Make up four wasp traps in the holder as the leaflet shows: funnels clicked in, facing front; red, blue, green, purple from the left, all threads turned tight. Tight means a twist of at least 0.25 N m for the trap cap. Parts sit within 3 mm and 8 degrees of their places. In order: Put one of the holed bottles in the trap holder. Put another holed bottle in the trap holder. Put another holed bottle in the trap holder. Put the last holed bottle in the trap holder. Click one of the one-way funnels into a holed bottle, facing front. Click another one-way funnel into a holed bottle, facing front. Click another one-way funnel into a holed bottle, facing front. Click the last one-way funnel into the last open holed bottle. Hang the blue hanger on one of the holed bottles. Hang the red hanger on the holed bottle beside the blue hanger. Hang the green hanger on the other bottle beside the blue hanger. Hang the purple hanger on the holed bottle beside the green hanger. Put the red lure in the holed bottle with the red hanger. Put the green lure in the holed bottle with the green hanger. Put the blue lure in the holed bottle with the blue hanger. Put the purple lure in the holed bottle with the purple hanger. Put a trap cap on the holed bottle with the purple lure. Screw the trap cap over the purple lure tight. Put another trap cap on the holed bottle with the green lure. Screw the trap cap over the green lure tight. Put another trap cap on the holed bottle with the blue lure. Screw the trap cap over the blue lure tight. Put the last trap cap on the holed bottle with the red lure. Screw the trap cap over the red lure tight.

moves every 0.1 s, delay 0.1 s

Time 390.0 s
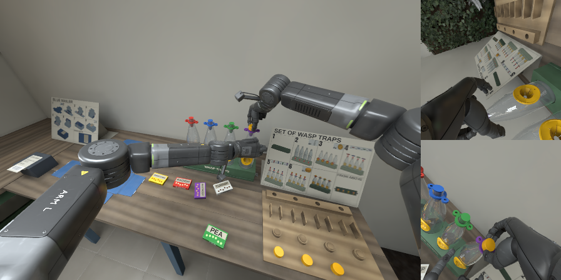C537 R547584388501600502504498600023t515529624i523567625m506567624r490541557l478542552e596539301 L543602375524538589404500526086t515504624i524403625m506403626r490460566l479461560e438564312 E500536

R500499498500505500500
R500499499500504500500
R500499500
R501499505498500500500
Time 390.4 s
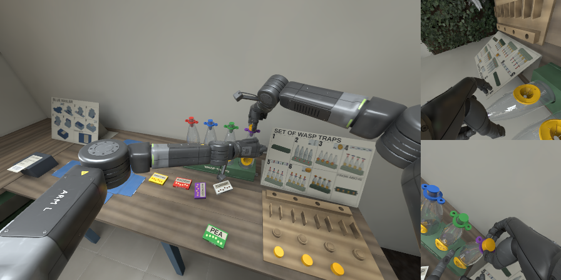C537 R547584388501600502510498599023t515529624i523567625m506567624r490542556l478542551e595537301 L543602375524538589404500526086t515504624i524403625m506403626r490460566l479461560e438564312 E500536

R502499509496500501500
R501499508
R500499504498500501500
R500499500500499500500
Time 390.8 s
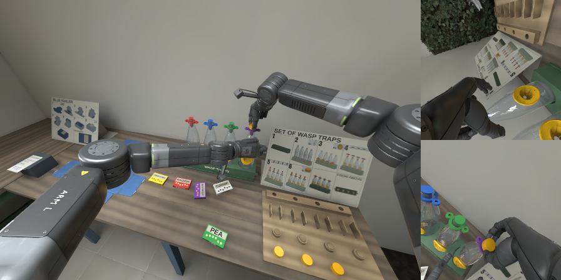C537 R548584391500600499511501599023t515529624i523567625m506567624r490542556l478542551e592538302 L543602375524538589404500526086t515504624i524403625m506403626r490460566l479461560e438564312 E500536

R500500498500498500500
hold
hold
R498500496501499500500
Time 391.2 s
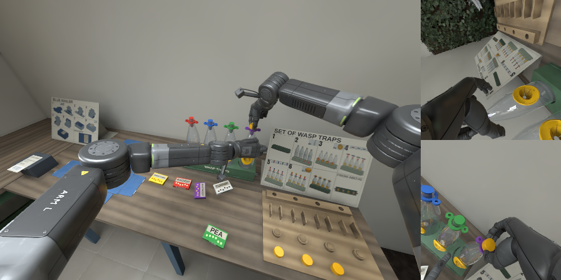C537 R548584391500600498509502600023t515529624i523567625m506567624r490542556l478542551e592538302 L544602375524538589404500526086t515504624i524403625m506403626r490460566l479461560e438564312 E500536

R497500494502499499500
R497500494502500499500
Rt501511498i499494499m500495499r500501500
R499499498t500504500i500498500m500498500
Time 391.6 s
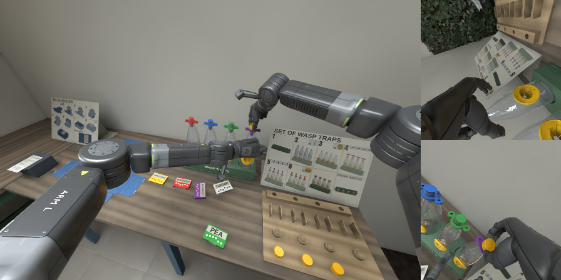C537 R548584390500600500508500600023t515529624i523567625m506567624r490542556l478542551e594538302 L543602375524538589404500526086t515504624i524403625m506403626r490460566l479461560e438564312 E500536

Rt500499500i500501500m500501500r500499500
Ri500501500r500499500
Rt500499500i500502500m500502500
Rt500498500i500503500m500503500
Rt500493500i500506500m500506500r500500501l500499501
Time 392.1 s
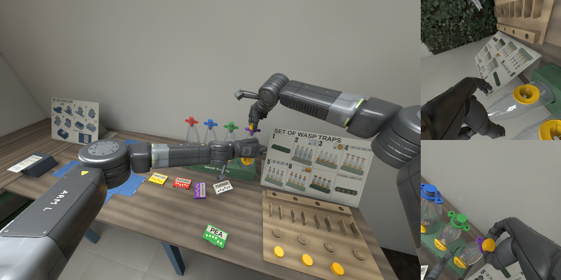C537 R548584389500600500509500600027t514527624i523569625m506569625r490542556l478542551e594538301 L543602375524538589404500526086t515504624i524403625m506403626r490460566l479461560e438564312 E500536

Rt501491500i500507500m500507500r500498503
Rr500499506l500499504
Rr500499504l501499503
Rt500498500m501501500r500500503l501499506
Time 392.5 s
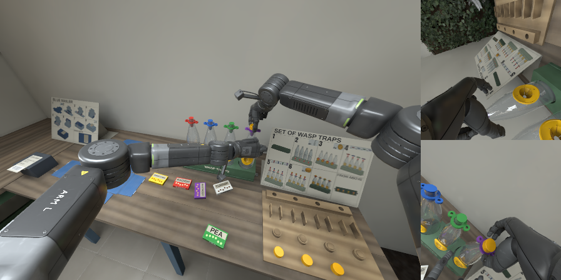C537 R548584389500600500509500600042t515519624i524576625m506576625r490540559l478540552e594538301 L543602375524538589404500526086t515504624i524403625m506403626r490460566l479461560e438564312 E500536

Rr500500502
Rr500500502l501500504
Rr500500502
Rr500500502
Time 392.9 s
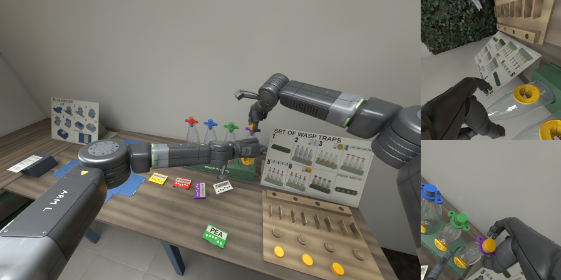C537 R548584389500600500509500600045t515517624i524577625m507577625r490540564l479539559e594538301 L543602375524538589404500526086t515504624i524403625m506403626r490460566l479461560e438564312 E500536

Rr500500502
Rr500500502
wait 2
R499485499 L480491492497493496500
R499471497500499500500 L461482485493487493500
R499459486500497500500 L446476480490483491500
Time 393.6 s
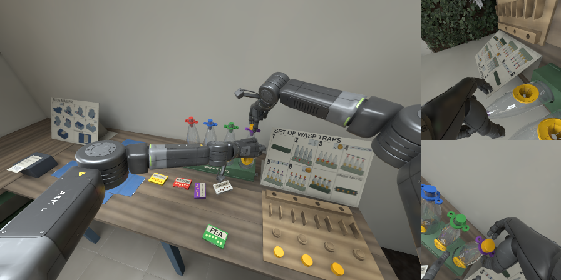C537 R548582389500600500508500600045t515517624i524577625m507577625r490540566l479540559e593538301 L539601374521539590402503521086t515504624i524403625m506403626r490460566l479461560e436565311 E500536

R499460472500494500500e515482486 L445475479490483491500
R503468457500492500500e528486478 L447476479489483491500
R505483448500490500500e536492472 L448476480489483491500
R506505444500489500500e539505472 L448476481489483491500
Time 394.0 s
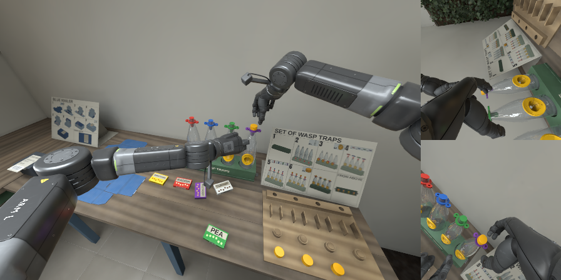C537 R549568378501600500501500600045t515517624i524577625m507577625r490540566l479540559e600532296 L519592366507550586401516499086t515504624i524403625m506403626r490460566l479461560e419566307 E500536

R504521449499489501500e536510473 L448476482489483491500
R502521466499493501500e523511483 L447476482489482491500
L446476482489482492500
R499502497 L445476481489482492500e467485479
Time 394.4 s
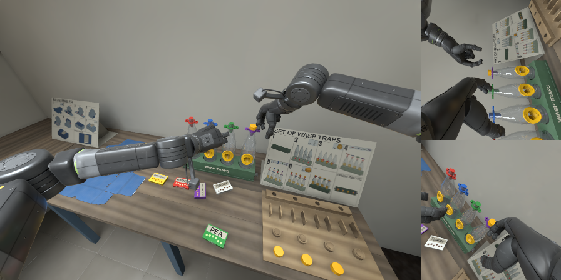C537 R550574363500600501489499599045t515517624i524577625m507577625r490540566l479540559e612534287 L499584360495561579407526474086t515504624i524403625m506403626r490460566l479461560e403564301 E500536

L446476482489483491500e466484476
L446476481489483491500e468484474
L447475481489483491500e469484472
L447475481489483492500e469485470
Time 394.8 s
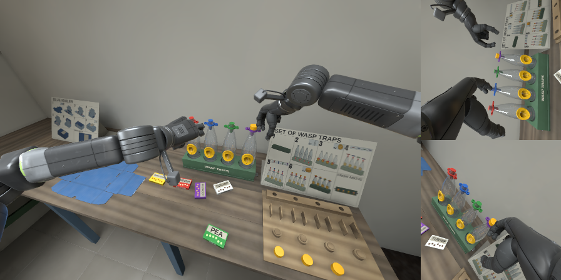C537 R550574362500600500489500599045t515517624i524577625m507577625r490540566l479540559e613534286 L479576352487573567419531450086t515504624i524403625m506403626r490460566l479461560e391558292 E500536

L447476482490483492500e471485468
L447476482489483491500
L446476482489482491500
L447476482489483491500
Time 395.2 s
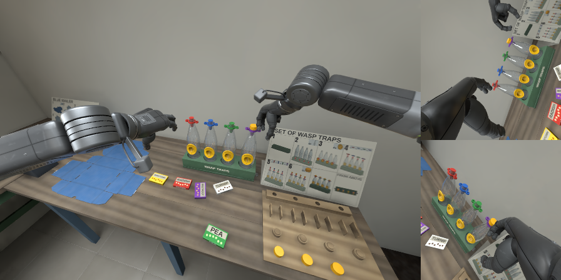C537 R550574363500600500489500599045t515517624i524577625m507577625r490540566l479540559e613534286 L458567345482583553436531430086t515504624i524403625m506403626r490460566l479461560e379553280 E500536

L446476481489483492500
R500499499 L446476481489483492500
L447477482489483492500
L446476482489483491500
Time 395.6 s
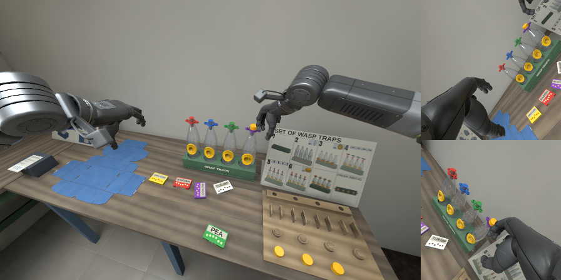C537 R550574363500600500489500599045t515517624i524577625m507577625r490540566l479540559e613534287 L438559338482591536457526414086t515504624i524403625m506403626r490460566l479461560e372550267 E500536

L447477482489483491500
L446476482490483492500
L446477482490483492500e494495478
L446476482489483492500
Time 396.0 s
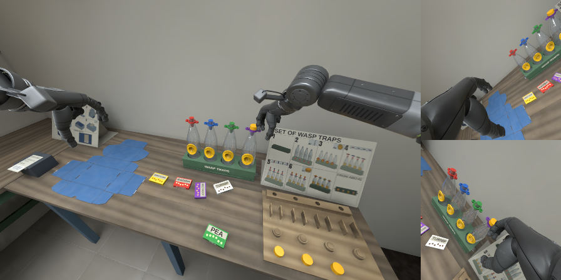C537 R550574363500600500489500599045t515517624i524577625m507577625r490540566l479540559e613534287 L418551331487597520480517404086t515504624i524403625m506403626r490460566l479461560e368549256 E500536

L447477482489483492500
L447477482489483492500
L450479483490484492500
L466486488493490495500
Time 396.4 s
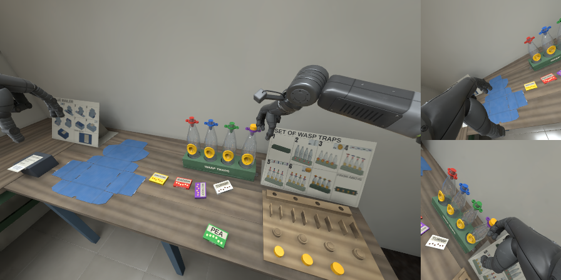C537 R550574363500600500489500599045t515517624i524577625m507577625r490540566l479540559e613534287 L397543324496600504503504400086t515504624i524403625m506403626r490460566l479461560e366548250 E500536

L485493494497495498500
hold
hold
hold
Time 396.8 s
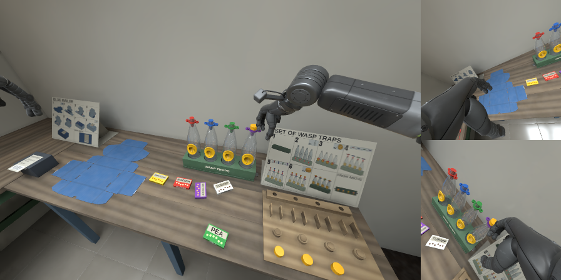C537 R551574363500600500489500599045t515517624i524577625m507577625r490540566l479540559e614534287 L391540321500600500510500400086t515504624i524403625m506403626r490460566l479461560e366547250 E500536

hold
hold
R502499500 L503499500
R503500500
hold
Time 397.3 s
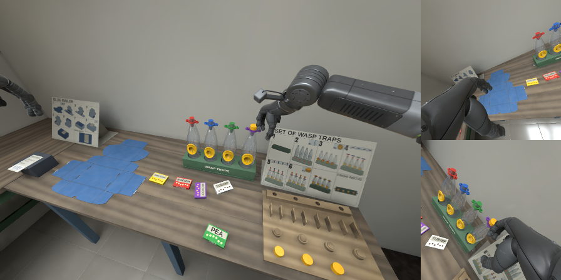C537 R551574363500600500489500599045t515517624i524577625m507577625r490540566l479540559e614534287 L391540322499600500510500401086t515504624i524403625m506403626r490460566l479461560e366547250 E500536

hold
R501499499
hold
B499499498
B495496489
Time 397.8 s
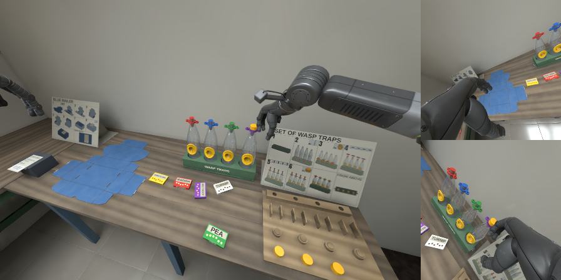C537 R551574363500600500489500599045t515517624i524577625m507577625r490540566l479540559e614535287 L392540322499600500510500401086t515504624i524403625m506403626r490460566l479461560e366547250 E500536

B489491473
B482485455
B476481441
B472478434
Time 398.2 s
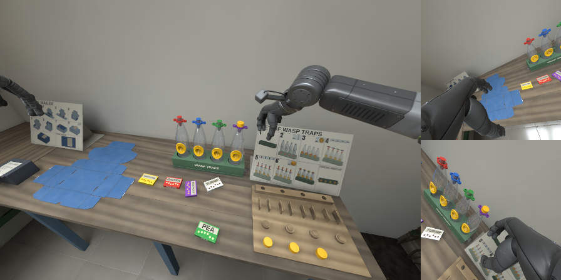C537 R552574362500600500489500599045t515517624i524577625m507577625r490540566l479540559e613534289 L392541321500600499510499401086t515504624i524403625m506403626r490460566l479461560e366547247 E500536

B470477430
B470477431
B473480437
B478483448
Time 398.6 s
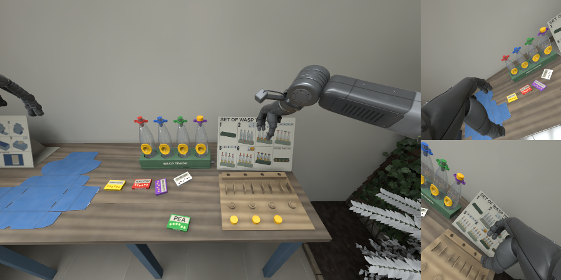C537 R551574363499600500489500599045t515517624i524577625m507577625r490540566l479540559e610534291 L391540321499600500510500400086t515504624i524403625m506403626r490460566l479461560e364547248 E500536

B485488463
B492494480
hold
hold
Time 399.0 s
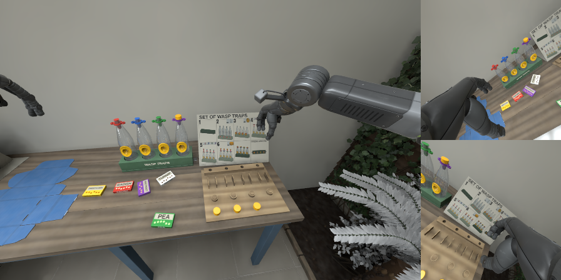C537 R551574363499600501489499599045t515517624i524577625m507577625r490540566l479540559e612535288 L391540322499600500510500401086t515504624i524403625m506403626r490460566l479461560e365547251 E500536

hold
hold
hold
R503502496
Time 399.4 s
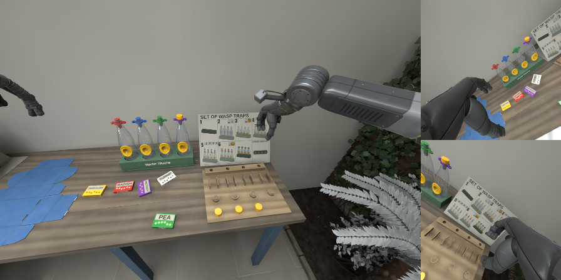C537 R551574363500600500489500599045t515517624i524577625m507577625r490540566l479540559e614534286 L392540322500600500510500400086t515504624i524403625m506403626r490460566l479461560e367547250 E500536

R503521490500498500500
R502543484500496500500
R503558479500495500500
R503559478500496500500e515525490
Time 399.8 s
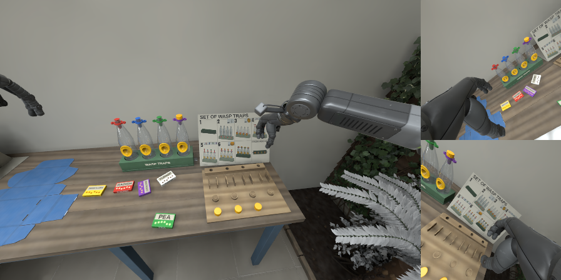C537 R551585359500600500486500599045t515517624i524577625m507577625r490540566l479540559e616538286 L392540322499600500510500400086t515504624i524403625m506403626r490460566l479461560e367547250 E500536

R503559477500496500500e513522490
R503560476500495500500e512522490
R503560476500495501500e510524491
R503559477500495501500
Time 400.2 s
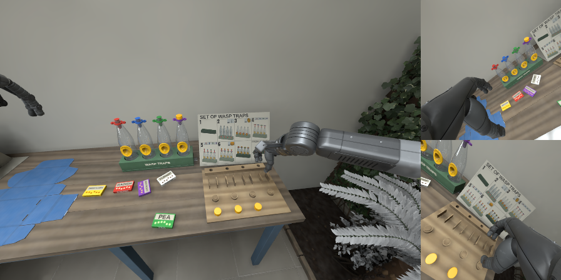C537 R552608351500600500480500598045t515517624i524577625m507577625r490540566l479540559e621547282 L392540322499600500510500400086t515504624i524403625m506403626r490460566l479461560e366547250 E500536

R503559478500495500500
R503559478500495500500
R503559478500495500500
R503556478500496500500e502525495
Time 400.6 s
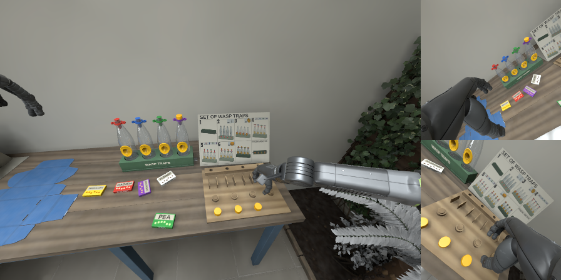C537 R553630343500600500473500596045t515517624i524577625m507577625r490540566l479540559e624557279 L392540322499600500510500401086t515504624i524403625m506403626r490460566l479461560e366547250 E500536

R502544483500497500500e501518497
R502528489500498500500
R501512495
R501504498
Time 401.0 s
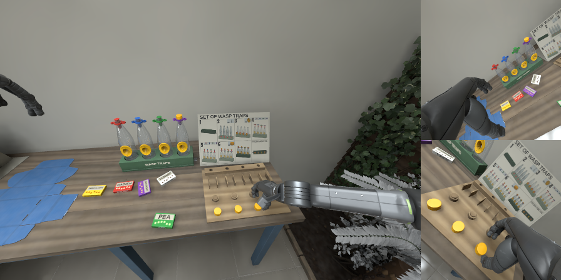C537 R554646337500600500470500595045t515517624i524577625m507577625r490540566l479540559e624565278 L392540322499600500510500400086t515504624i524403625m506403626r490460566l479461560e366547250 E500536

hold
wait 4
R500499501
hold
hold
